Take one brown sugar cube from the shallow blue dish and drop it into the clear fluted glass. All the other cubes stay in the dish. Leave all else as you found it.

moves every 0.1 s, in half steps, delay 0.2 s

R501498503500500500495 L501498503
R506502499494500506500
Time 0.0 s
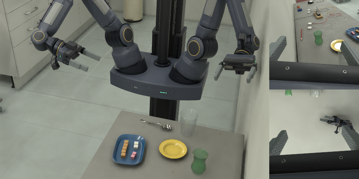C533 R456659549590527467531514594110e435600625 L583661522451521415418523552110e591588615

R513510492487500513486
R523518484479500522500 L502500501
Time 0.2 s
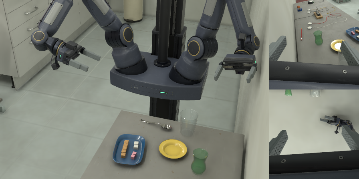C533 R456660549590527467531514594110e435600625 L583661522452521415418523552110e590588615

R531524477470500531478
R536528473465500539500
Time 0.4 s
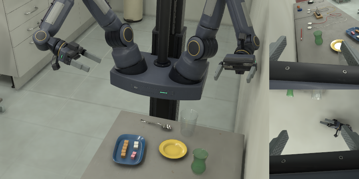C533 R457661548589530465530519593108e436600626 L583661522452521415418523552110e590588615

R540532468463498543490
R538534467463496545500
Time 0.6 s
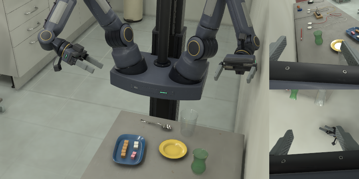C533 R461664545584537461526535590086e437599626 L583662522452521415418523552110e591588615

R535534468466494549489
R537534469467492550500
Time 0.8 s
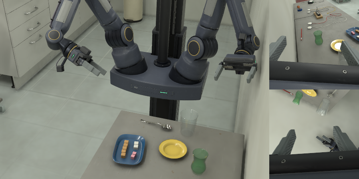C533 R465668541578544456518551584076e439597628 L583662522452521415418523552110e591588615

R538536467467490550489
R535536468470488550500
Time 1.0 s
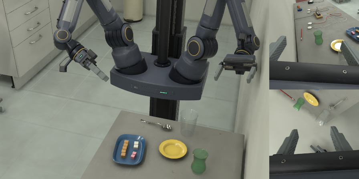C533 R469671537571552452506563577064e441596628 L583662522452521415418523552110e591588615

R532534468475486550490
R532536468476484551500
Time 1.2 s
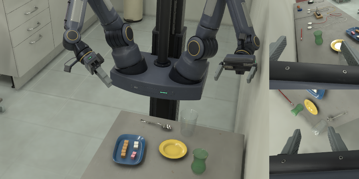C533 R473675534563559449490571569053e442596628 L583662522452521415418523552110e591588615

R532536466477484554489
R531538467480482554500
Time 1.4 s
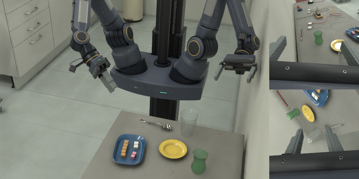C533 R476679530554565446473574562043e443596626 L583662522452521415418523552110e591588615

R529538466482482553493
R526540467484480554500
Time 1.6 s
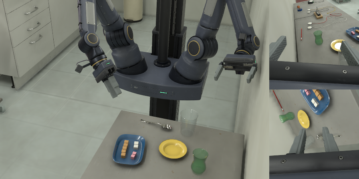C533 R480683526545570444455572554032e445596623 L583662522452521415418523552110e591588615

R525540466487480556500
R522540466491478554500
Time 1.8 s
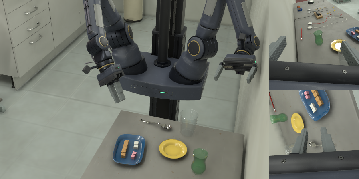C533 R483688523535574443439564546025e449595618 L583662522452521415418523552110e591588615

R520542465493478555500
R515542467496478554500
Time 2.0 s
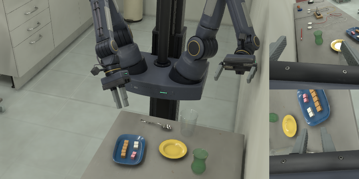C533 R485692519524578442423552537025e456595612 L583662522452521415418523552110e591588615

R515544467497476556500
R507540471499478549500
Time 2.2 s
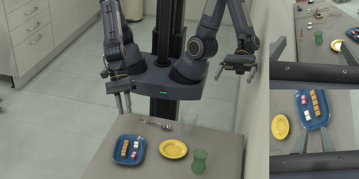C533 R487695516517580442415541532025e468595606 L584662521452521415418523552110e591588615

R502534475502482542500
R499528480503488528500
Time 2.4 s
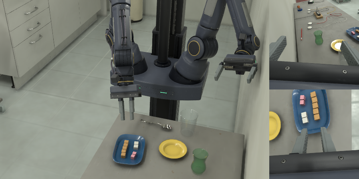C533 R489701511503581442404518521025e481597601 L584662521452521415418523552110e590588615

R498524484502494516500
R495516492500498507500
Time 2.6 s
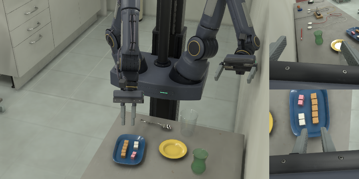C533 R489705509495582443401505515025e492600598 L584662521452521415418523552110e590588615

R498506499
hold
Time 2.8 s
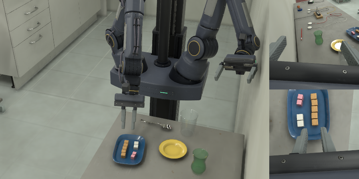C533 R489707507493582443401500513025e496602595 L584662521452521415418523552110e591588615

hold
hold
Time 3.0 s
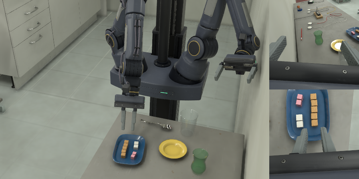C533 R488708507492582443401500513025e497603594 L584662521451521415418523552110e591588615

hold
hold
R498496503
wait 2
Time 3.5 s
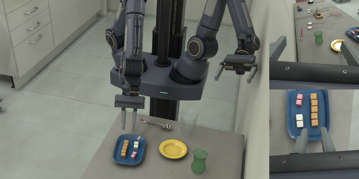C533 R489708507492582443401500513025e497603594 L584662521452521415418523552110e591588615

hold
R497514491
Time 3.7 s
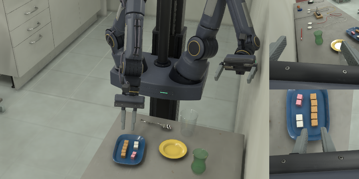C533 R488708507492582443401500513025e497603594 L584662521451521415418523552110e591588615

R495530478
R494538472
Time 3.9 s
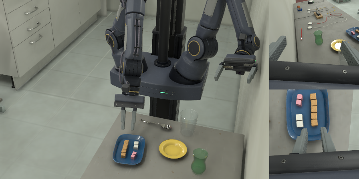C533 R488708507492582443401500513025e497603594 L584662521451521415418523552110e591588615

R495536475
R496526483
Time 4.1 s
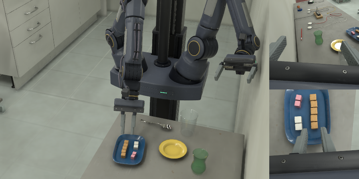C533 R488712504492582443401500514025e497606591 L584662521452521415418523552110e591588615

R498514492
R499504497
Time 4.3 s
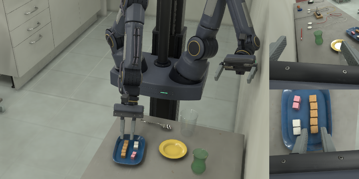C533 R487716501492582443401500514025e497609587 L584662521451521415418523552110e591588615

hold
hold
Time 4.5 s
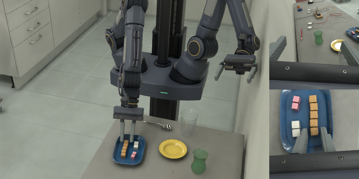C533 R487717500492582443401500513025e497610586 L584662521451521415418523552110e590588615

R499498502500500500496
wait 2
R499500502500500500496
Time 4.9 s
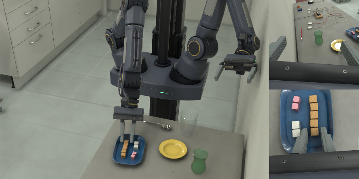C533 R487717500492582443401500513025e497610585 L584662521452521415418523552110e590588615

hold
R499498502500500500496
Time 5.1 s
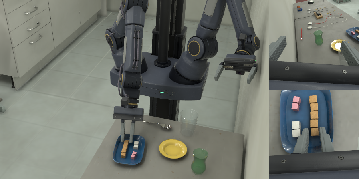C533 R487717500492582443401500514021e497610585 L584662521451521415418523552110e591588615

hold
R498498503498500499496
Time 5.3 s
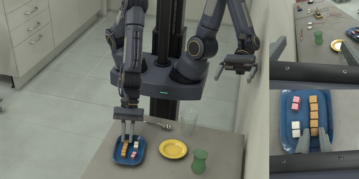C533 R487717500492582443401500514018e497611585 L584662521451521415418523552110e591588615

hold
hold
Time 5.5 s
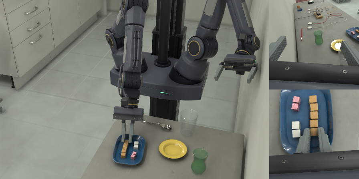C533 R487717500492582443401500514016e497610585 L584662521451521415418523552110e591588615

hold
hold
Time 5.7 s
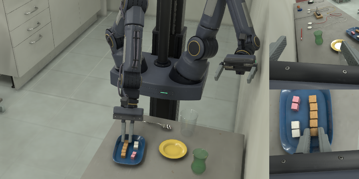C533 R487717500492582443401500514015e496610585 L584662521451521415418523552110e591588615

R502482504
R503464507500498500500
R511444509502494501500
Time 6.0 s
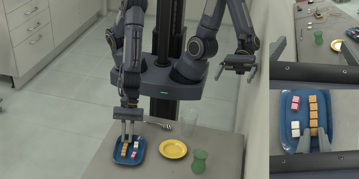C533 R487717500492582443401500514015e496610585 L584662521451521415418523552110e591588615

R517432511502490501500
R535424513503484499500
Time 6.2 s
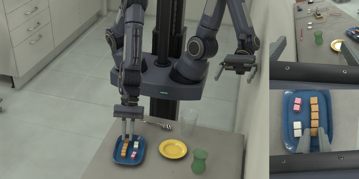C533 R488714500493582443401500513015e496608587 L584662521451521415418523552110e591588615

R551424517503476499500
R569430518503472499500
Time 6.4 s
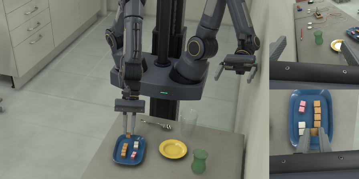C533 R490707501494582443400500509016e495604592 L584662521451521415418523552110e591588615

R581440522503472499500
R590454523503472499500
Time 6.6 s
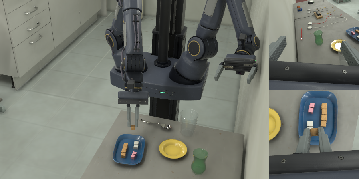C533 R493701502498583444400500504016e492601596 L584662522451521415418523552110e591588615

R596466524502472501500
R600476526500472500500
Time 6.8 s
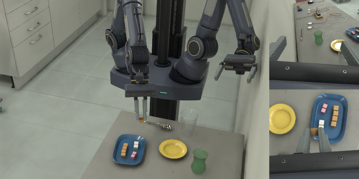C533 R503692505505583445400500491015e491598600 L584662522451521415418523552110e591588615

R599488528500472500500
R599496528498472499500
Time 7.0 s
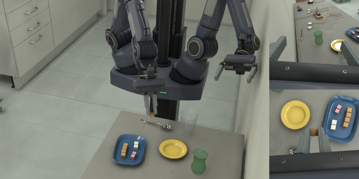C533 R513689507510584446402500481015e491597602 L584662521451521415418523552110e591588615

R600504529498472499500
R584510525499476497500
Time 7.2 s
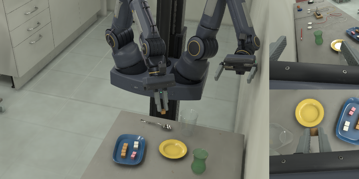C533 R521687509514584447403500474015e493597603 L584662521451521415418523552110e591588615

R571512522499480497500
R551512517498488499500
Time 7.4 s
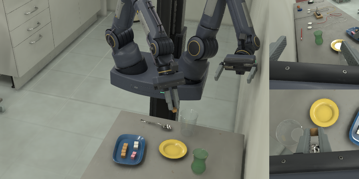C533 R534688512520584449408499462015e495597603 L584662521451521415418523552110e591588615

R537510512498492499500
R519506508
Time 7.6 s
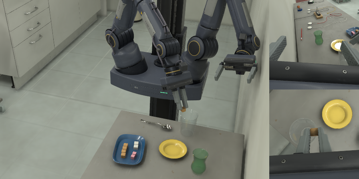C533 R542689515525583451411500455015e497598602 L584662521452521415418523552110e591588615

hold
hold
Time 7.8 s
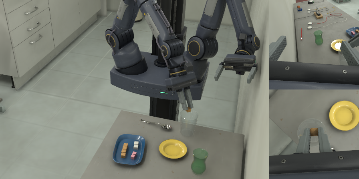C533 R547690516526583451412500452015e499599602 L584662521452521415418523552110e591588615

R501518498
R503536495
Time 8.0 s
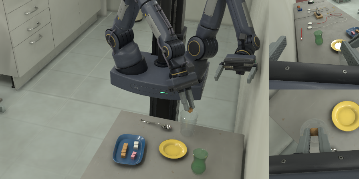C533 R547691516527583451412500452015e499599602 L584662521452521415418523552110e590588615

R503538495
R500526500500500500510
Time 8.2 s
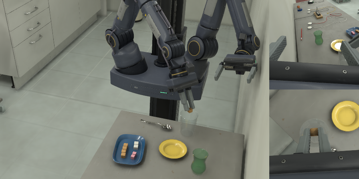C533 R548692516527583451412500452015e499600601 L584662522451521415418523552110e590588615

R499512502
hold
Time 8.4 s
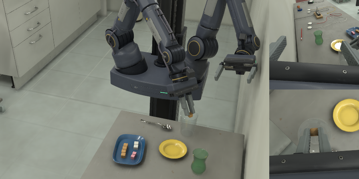C533 R548697515527583451412500452015e501602598 L584662521452521415418523552110e591588615

hold
R500496504
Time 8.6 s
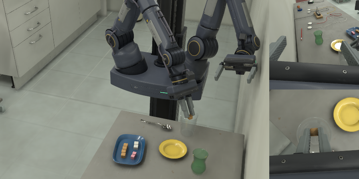C533 R548699515527583451412500452016e501602598 L584662521452521415418523552110e590588615

R497482508
R495466511500500500507
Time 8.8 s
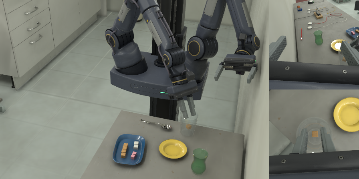C533 R548699515527583451412500452025e501602598 L584662521451521415418523552110e590588615

R489450521
R481442533500500500530e480468549
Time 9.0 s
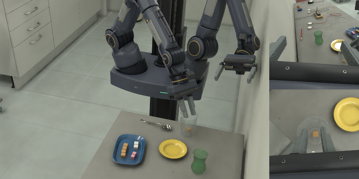C533 R548698515527583451412500452025e501602598 L584662521451521415418523552110e591588615

R475442543
R474450548500500500534
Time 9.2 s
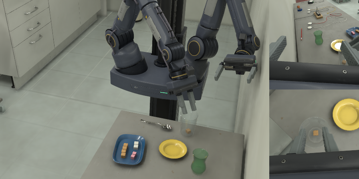C533 R547693517527583451412500452032e499599601 L584662521451521415418523552110e591588615

R475462546
R481474537
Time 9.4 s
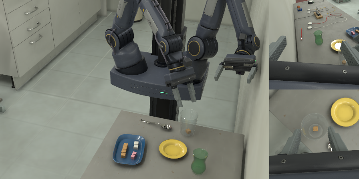C533 R545686521527583451412500452061e497596608 L584662522451521415418523552110e591588615

R489486521
hold
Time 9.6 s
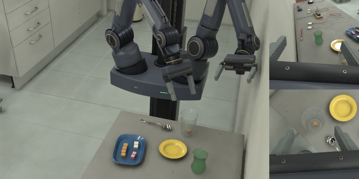C533 R542682526527583451412500452081e493593613 L584662522451521415418523552110e591588615

hold
hold
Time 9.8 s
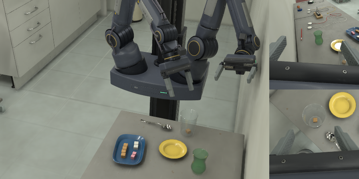C533 R541681528527583451412500452081e492591615 L584662522451521415418523552110e591588615

hold
hold
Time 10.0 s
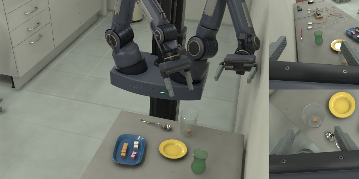C533 R541681528527583451412500452081e492591615 L584662521451521415418523552110e591588615

hold
R498498503
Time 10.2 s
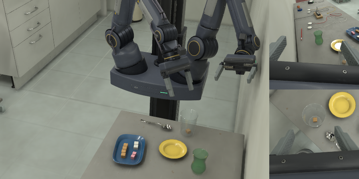C533 R541681528527583451412500452081e492592615 L584662521451521415418523552110e591588615

hold
hold
